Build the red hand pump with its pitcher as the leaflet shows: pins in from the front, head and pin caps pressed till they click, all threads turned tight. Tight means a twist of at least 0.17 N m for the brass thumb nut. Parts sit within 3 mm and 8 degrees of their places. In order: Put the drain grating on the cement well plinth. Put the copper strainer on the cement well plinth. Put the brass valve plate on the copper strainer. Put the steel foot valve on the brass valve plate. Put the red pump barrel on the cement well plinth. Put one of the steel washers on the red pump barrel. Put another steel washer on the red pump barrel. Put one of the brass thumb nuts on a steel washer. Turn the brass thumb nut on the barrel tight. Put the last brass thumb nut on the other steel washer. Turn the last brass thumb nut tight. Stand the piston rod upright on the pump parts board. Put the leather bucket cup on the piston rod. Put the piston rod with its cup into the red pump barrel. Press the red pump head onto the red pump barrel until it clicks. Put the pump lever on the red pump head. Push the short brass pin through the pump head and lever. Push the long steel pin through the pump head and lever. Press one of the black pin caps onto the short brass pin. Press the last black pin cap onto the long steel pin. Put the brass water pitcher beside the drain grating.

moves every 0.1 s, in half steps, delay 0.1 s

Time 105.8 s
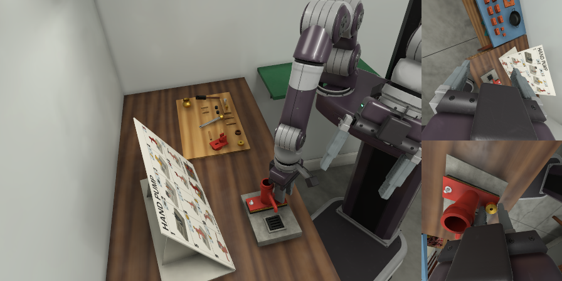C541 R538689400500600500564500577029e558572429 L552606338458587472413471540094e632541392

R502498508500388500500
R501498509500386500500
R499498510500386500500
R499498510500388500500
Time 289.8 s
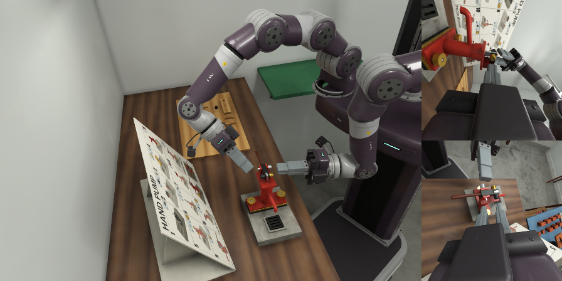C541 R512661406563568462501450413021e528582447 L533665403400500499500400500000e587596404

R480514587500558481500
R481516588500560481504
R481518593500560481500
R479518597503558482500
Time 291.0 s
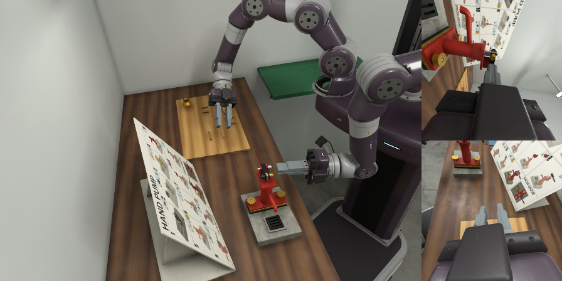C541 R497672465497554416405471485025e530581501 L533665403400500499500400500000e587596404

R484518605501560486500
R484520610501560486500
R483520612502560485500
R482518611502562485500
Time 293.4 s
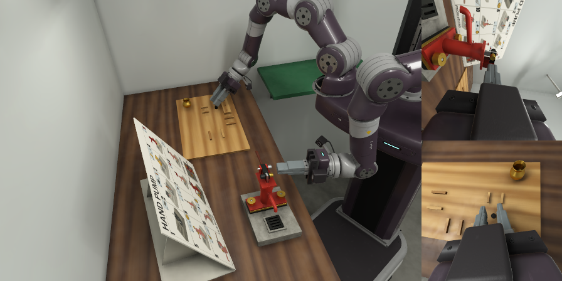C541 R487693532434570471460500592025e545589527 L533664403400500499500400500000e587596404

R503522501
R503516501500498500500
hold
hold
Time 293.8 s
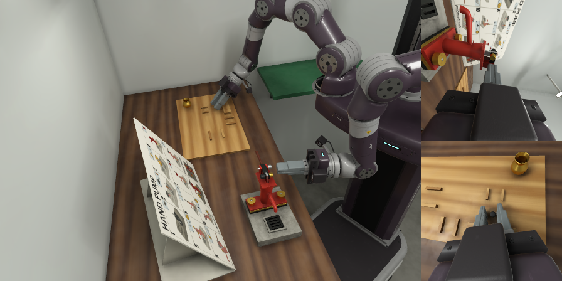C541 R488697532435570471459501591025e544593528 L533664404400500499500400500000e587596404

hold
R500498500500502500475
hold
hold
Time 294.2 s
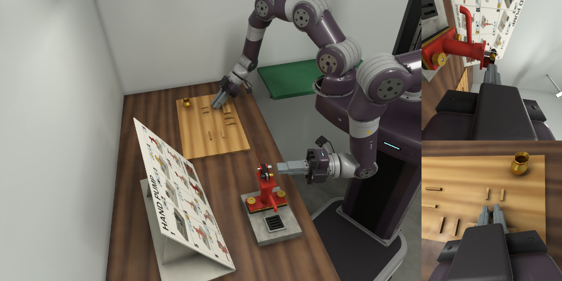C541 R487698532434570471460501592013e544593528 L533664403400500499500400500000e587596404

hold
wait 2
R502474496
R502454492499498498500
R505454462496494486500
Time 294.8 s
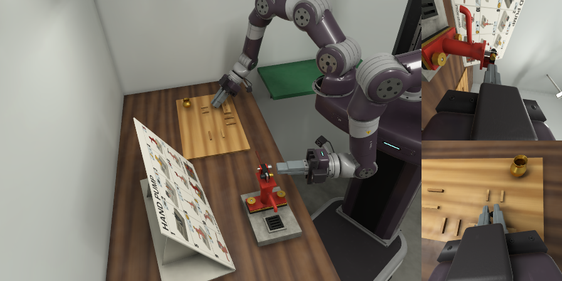C541 R487694532434570471460501592012e544592528 L533664404400500499500400500000e587596404

R505466427492488472500
R506478394491484458500
R509486371492482451500
R511484363492482451500
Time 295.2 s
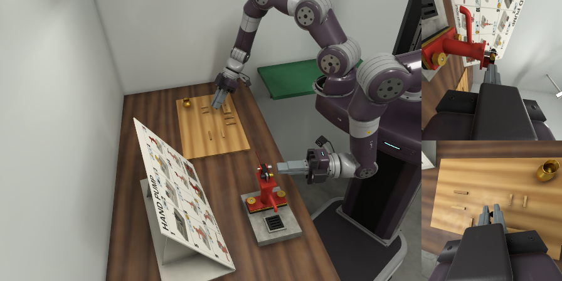C541 R489688515455581463454515588012e540580519 L533664404400500499500400500000e587596404

R513480362490482452500
R516478362489484455500
R517478361489484455500
R518476363491484454500
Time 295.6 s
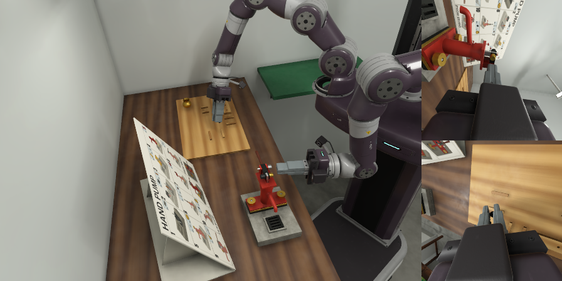C541 R491684486489588455453535581012e531573501 L533665403400500499500400500000e587596404

R519474365493484453500
R522472366494486455500
R525470366497486455500
R529468369499484456500
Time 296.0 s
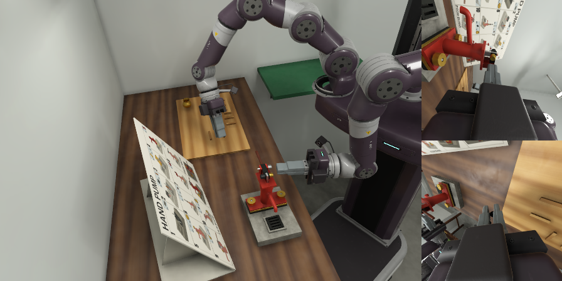C541 R495679458523585453460553575012e524574483 L533665403400500499500400500000e587596404

R530468370499484456500
R530466370498486454500
R530464370498486454500
R530460370498488457500
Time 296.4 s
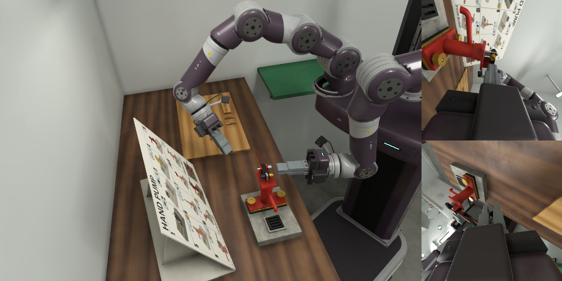C541 R500672430554573458470563572012e519582465 L533665403400500499500400500000e587596404

R533460376499490459500
R543470393499490463500
R551482418499490471500
R550496451499494482500
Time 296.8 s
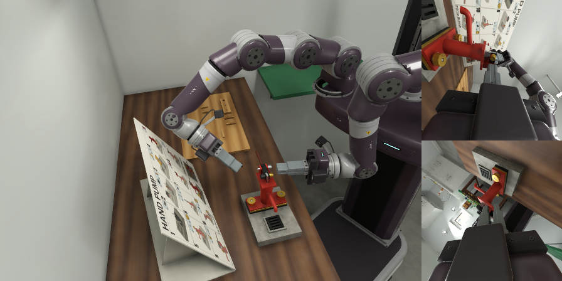C541 R507666406575555465482569570012e517595449 L533665403400500499500400500000e587596404

R542506480
R526506494
R511500498
hold
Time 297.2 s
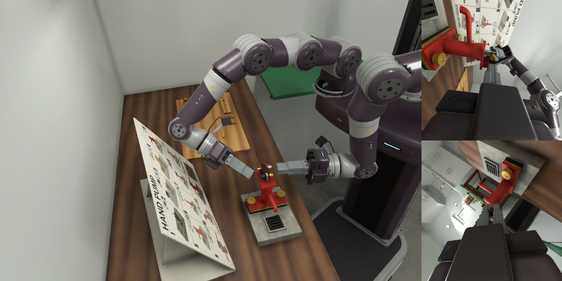C541 R514667402579551465485570570012e519596444 L533664404400500499500400500000e587596405

hold
hold
hold
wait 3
R505498501 L494498513498500501500
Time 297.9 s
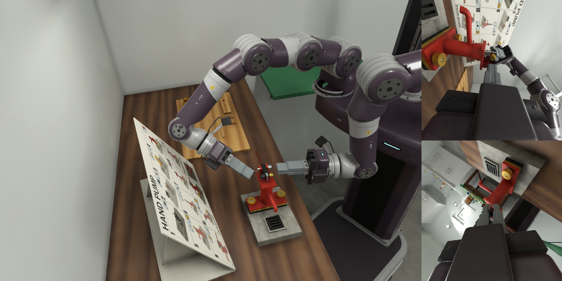C541 R514667402579551466485570570012e519596444 L533665403400500499500400500000e587596404

R508498502 L487498522
R508498502 L487498517
R508498502 L491498505
R508498502
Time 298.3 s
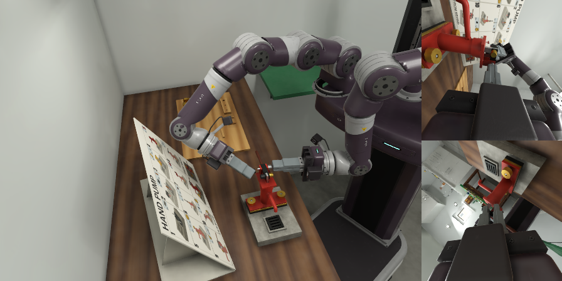C541 R515667402579551465485570570012e519595445 L530664407400500499500400501000e587596408

R510496501 L501498497
R510496501
R511498503
R513498502
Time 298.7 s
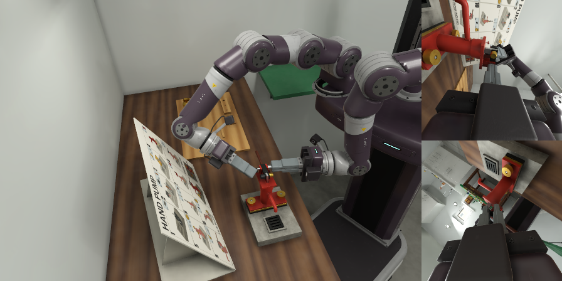C541 R516666403579551465485570570012e520594445 L530664406400500499500400501000e587596407

R513498502
hold
hold
hold
R503500501 L514498489
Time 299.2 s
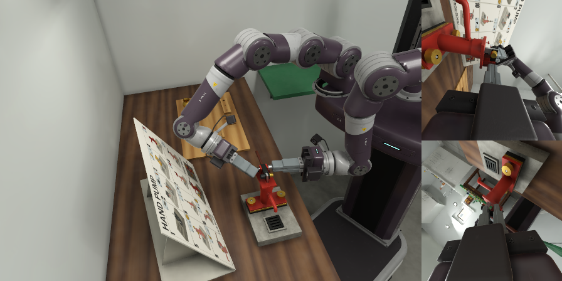C541 R517666403578552465485570570012e520592445 L530665406400500499500400501000e587596407

R497500499 L525498480
R491498496 L521498485
R490498494 L510498494
R495498499
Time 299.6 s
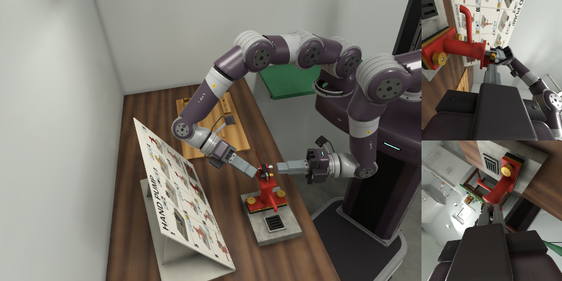C541 R516666403579551466485570570012e520594445 L534664404400500499500400501000e588596405

L503498501500498500500
hold
hold
hold
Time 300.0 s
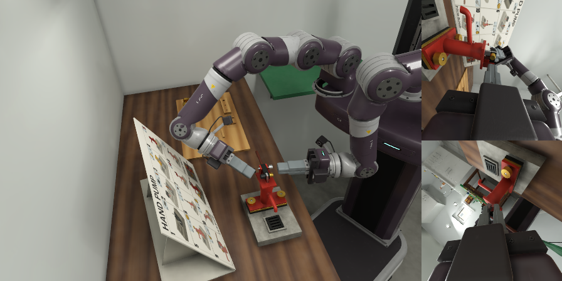C541 R515666403579551465485570570012e519595445 L534665404400500498500400501000e588596405

R502498499
hold
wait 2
R504498500 L493498511
R507498500 L482498520498502501500
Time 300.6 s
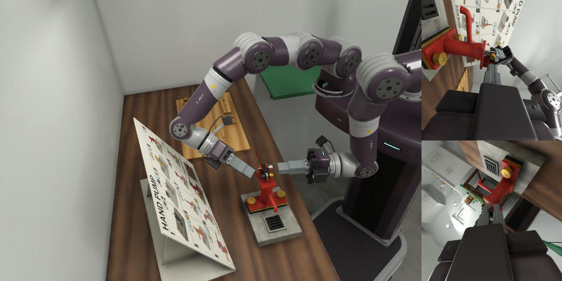C541 R515666403579551466485570570012e519595445 L534664404400500498500400501000e588596405

R507498500 L483498515
R507498500 L490500503
R510498501
R513498502
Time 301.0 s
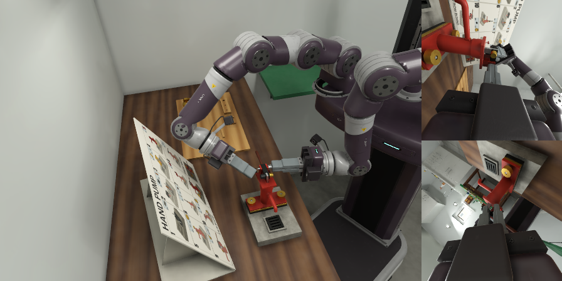C541 R516666403579551465485570570012e520594445 L530665406400500499500400502000e587596407

R513498502 L503498501
R511498503
R511498503
hold
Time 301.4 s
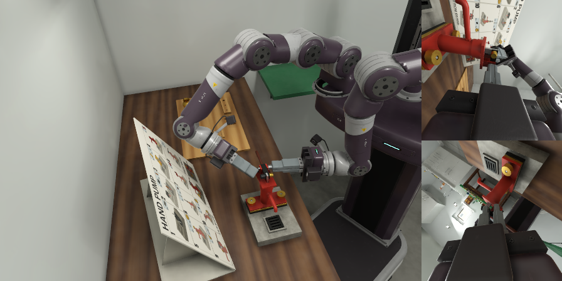C541 R517666403578552465485570570012e520593445 L530665406400500499500400502000e587596407

hold
R503498501 L514496489
R497498499 L526496482
R491498496 L521498485
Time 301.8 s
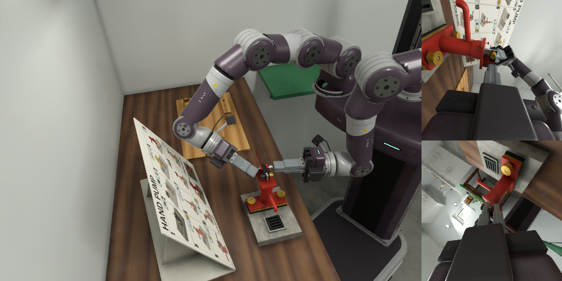C541 R517666403579551466485570570012e520593445 L532664405400500499500400502000e587596407

R488498496
hold
L503498501
hold
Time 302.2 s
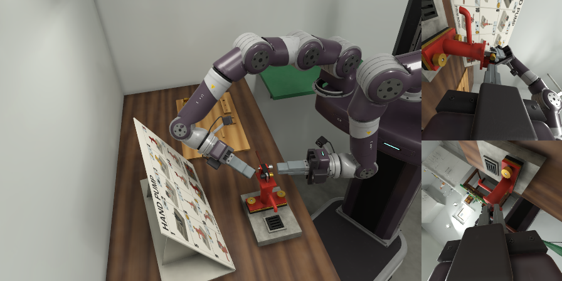C541 R515666403579551466485570570012e519595445 L533665404400500499500400501000e588596405

hold
hold
hold
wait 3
R504498500 L493498511
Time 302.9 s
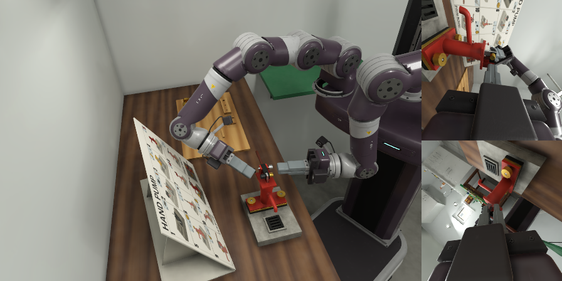C541 R515666403579551466485570570012e519595445 L534664404400500499500400501000e588596405

R507498500 L485498521
R507498500 L483498515
R508498502 L490500503
R510498501 L496500498
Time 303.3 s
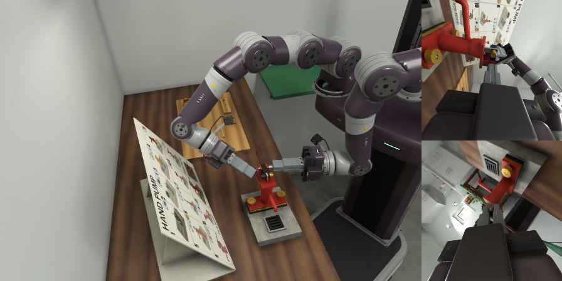C541 R515666403579551465485570570012e520594445 L530664406400500499500400502000e587596407

R512498500
R513498502
R513498502
hold
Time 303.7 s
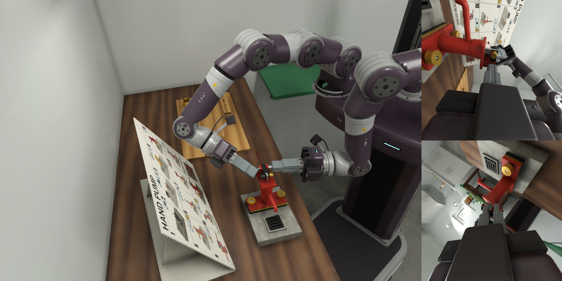C541 R517666403578551465485570570012e520593445 L530665406400500499500400502000e587596407

R510500501
hold
hold
R503498501 L513496490
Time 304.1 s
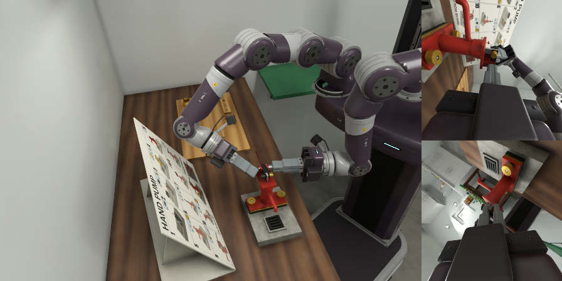C541 R517666403578552465485570570012e520593445 L530665406400500499500400502000e587596407

R497498499 L525496480
R491498496 L523498484
R489498497
R495500499 L503498501501500502500
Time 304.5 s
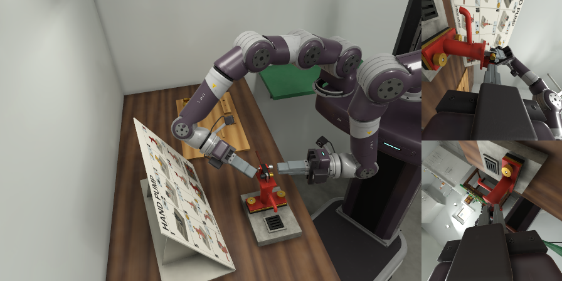C541 R516666403579551466485570570012e520594445 L534665403400500499500400501000e588596405

hold
R502498499
hold
hold
hold
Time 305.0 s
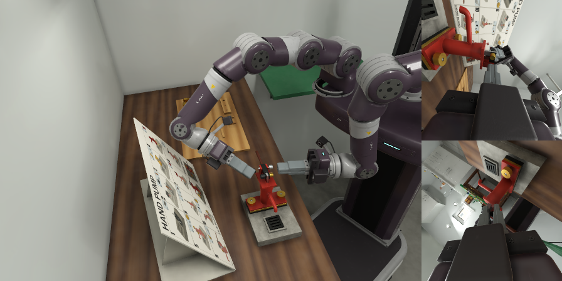C541 R515667403579551466485570570012e519595445 L534664404400500499500400501000e588597405

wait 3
R505498501 L493498511
R507498500 L484498519
R507496500 L483498515
R508496502 L489498504
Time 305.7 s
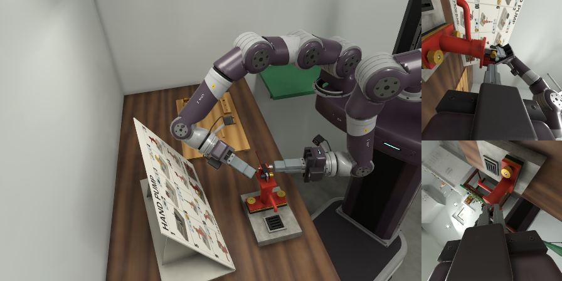C541 R515667403579551465485570570012e520595445 L532664406400499499501400501000e587597407

R510498501
R512498500
R513498502
R514498503
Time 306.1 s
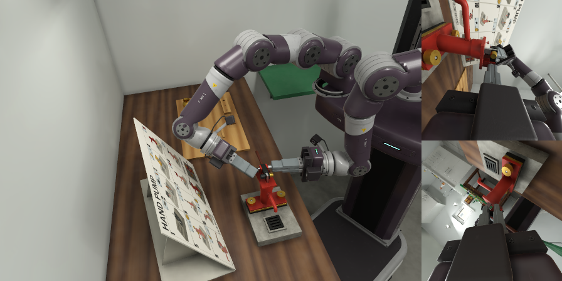C541 R517666403579551465485570570012e520593445 L530664406400500499500400501000e587596407

L500498500
hold
hold
R504500500 L513498490
R497500499 L525498480
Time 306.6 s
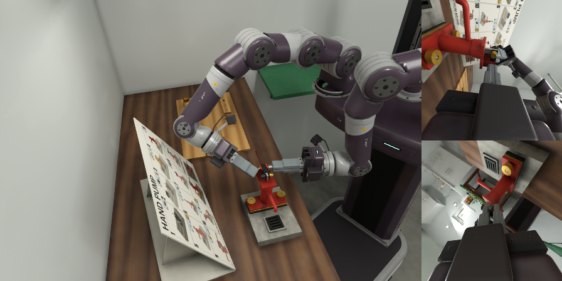C541 R517666403578552465485570570012e520592445 L530665406400500499500400501000e587597407

R491498496 L521498485
R488498496 L510498494
hold
R500498500
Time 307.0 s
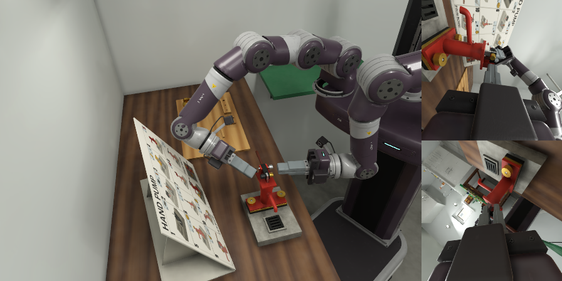C541 R516666403579551466485570570012e520595445 L534665403400500499500400501000e588597404

hold
hold
hold
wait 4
R505498501 L493498511
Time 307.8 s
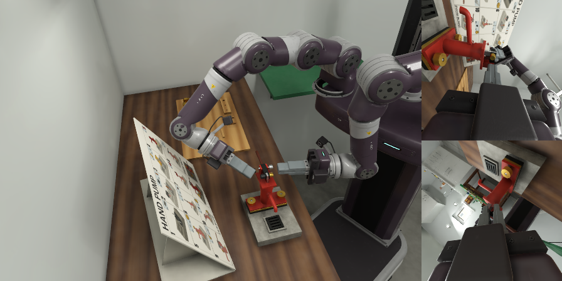C541 R515666403579551466485570570012e520595445 L534665403400500499500400501000e588597404

R505496501 L483498522
R507496503 L484498516
R507496503 L489498504
R510498501
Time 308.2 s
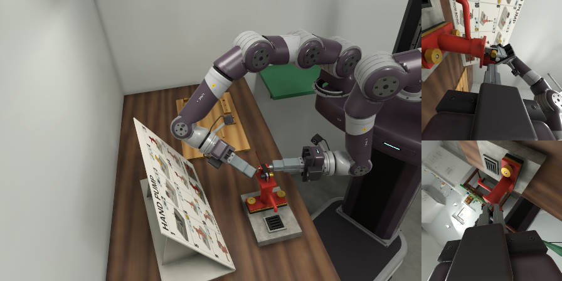C541 R515666403579551465485570570012e520594445 L531665406400499499501400501000e587597407

R512498500
R513498502
R513498502
R511498503
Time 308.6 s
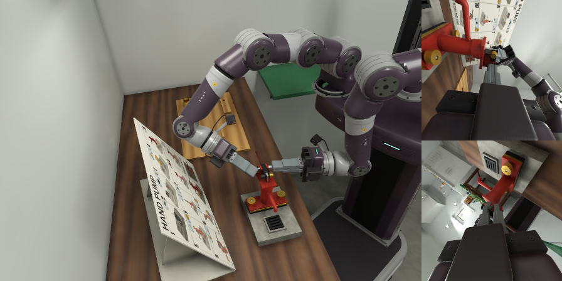C541 R517666403579551465485570570012e520593445 L530665406400500499500400501000e587597407

hold
hold
hold
R506498499 L500498500
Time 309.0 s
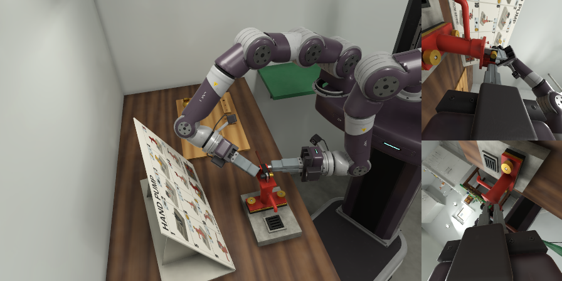C541 R518666404579551465485570570012e521592445 L530664406400500499500400501000e587596407

R509500499 L497498499
R512500500 L495498499
R514500501 L492498498
hold
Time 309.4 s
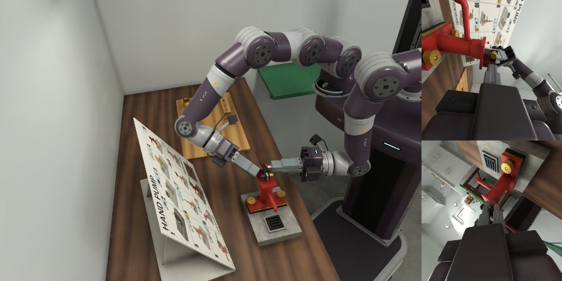C541 R518666404578552465485570570012e521592445 L530665406400500499500400501000e587597407

hold
R509500499 L497498499
R504500500 L504498500
R502498499 L513498502
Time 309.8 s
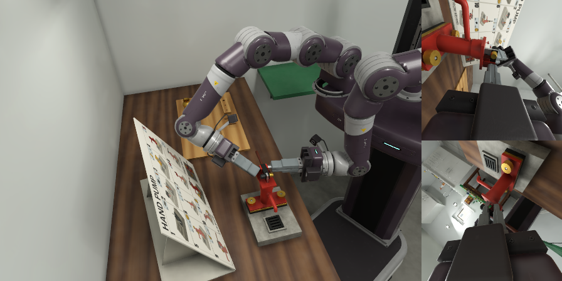C541 R518666404578551465485570570012e521591445 L530665406400499499501400501000e587597407

R499498498 L519498500
L518498491
L514498480
L509498483
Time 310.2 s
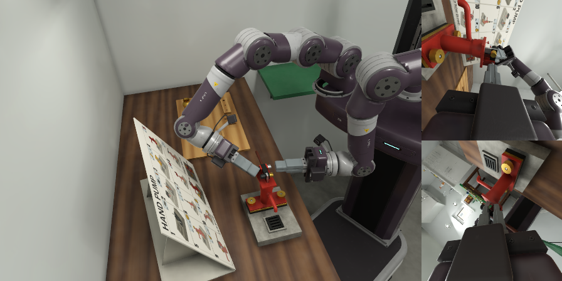C541 R518666404579551466485570570012e521592445 L533665405400500499500400501000e588597407

L505498492
R500498500
hold
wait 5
L517498501
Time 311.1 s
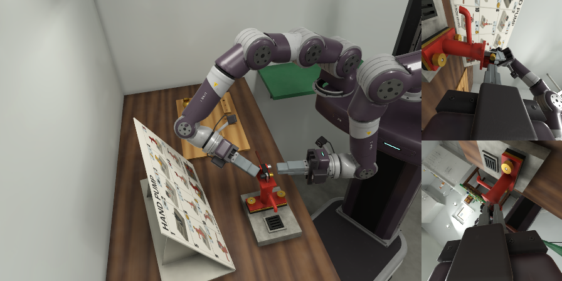C541 R518666403579551466485570570012e521592445 L533665404400500499500400501000e588597404

R503498501500500500510 L526496501499498498500
R503498501500500500509 L515484482495496487500
R498496501 L496470458488494472500
R482486506 L487454435482494462500
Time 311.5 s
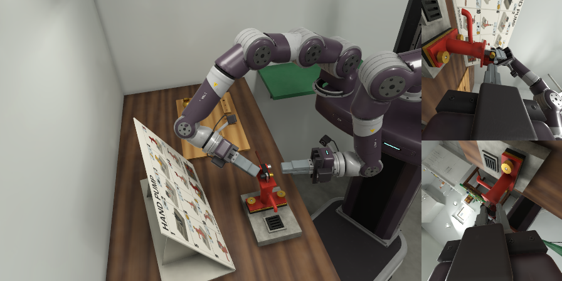C541 R518666404579551466485570570021e520592445 L536663402400504498496400503000e589593404

R465478519499502503500 L489446423479492457540
R455482541502504511500 L496442419479492457540
R450494565506508518500 L503440424477490458540
R448508589508512525500 L505440427478490459540
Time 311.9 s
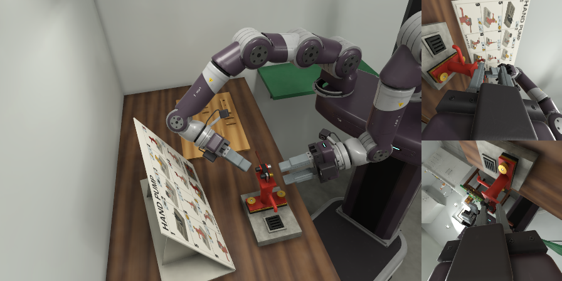C541 R511663408577553465484569570021e519592449 L534653387406532491467407515040e602567395

R448518608510514532500 L506438429481490460535
R449520617511514533500 L509436425483492459500
R451520620511512533530 L515434424484496461500
R449520621511512533500 L521430422485498460500
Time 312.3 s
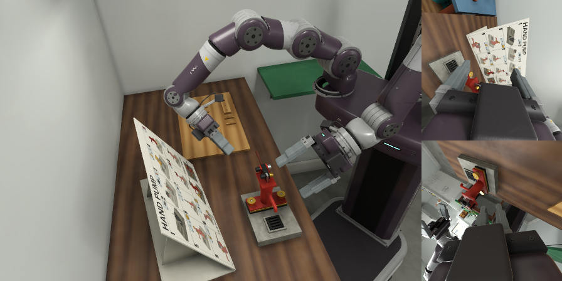C541 R501666426563568462479563575021e518585462 L535643374417553480444421524094e619551394

R446520621511514533500 L526424419485500460500
R448518620511514533500 L533420419488502461500
R446516621510514536500 L540416418490504464500
R447516622513514537500 L543422428491504470500
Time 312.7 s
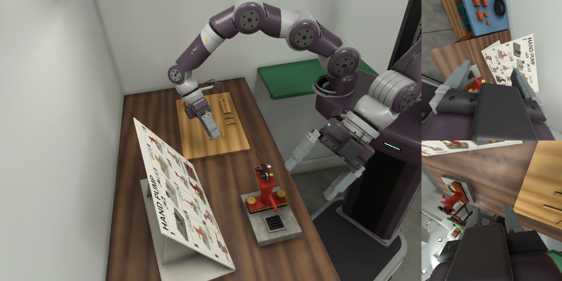C541 R488671455539584461473551582051e520580477 L541626356438574473422447533094e629544394

R450514623513516537500 L542436445493504476500
R454514625514516536500 L525462468
R455514627514514536500
R455514627514514536500 L501498497499500498500
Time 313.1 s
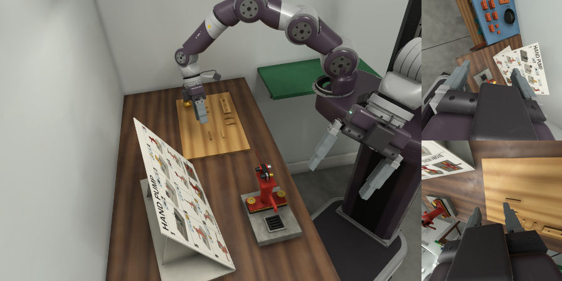C541 R477675481511593465471537588051e523577490 L548613345451582472415462537094e634542394

R456512629514516536500
R455510627515516537500
R455508627516516539500
R453506628516516539500
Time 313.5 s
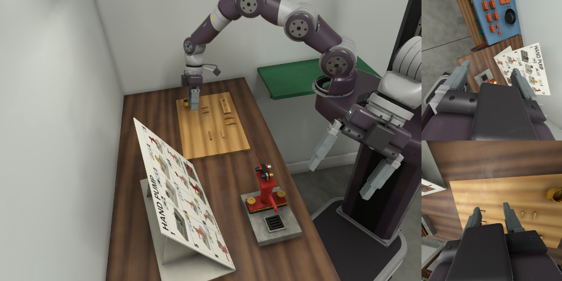C541 R467678508484595474474522594051e526579502 L548613344451583472415463538094e633542393

R455504627516518539500 L502498499
R465512612516516535500
R476520589515514526500
R488532549509510515500
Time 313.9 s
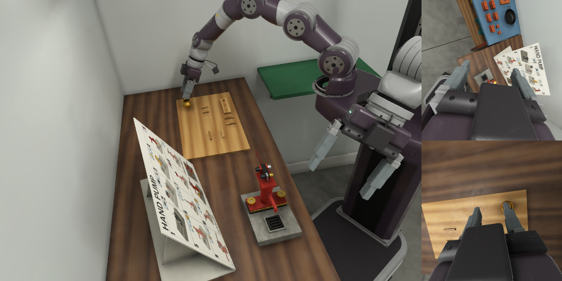C541 R457680534457589487481506598051e528585513 L548612344451583472415463538094e633542393

R497536518504504507500
R501524502
hold
R502500499
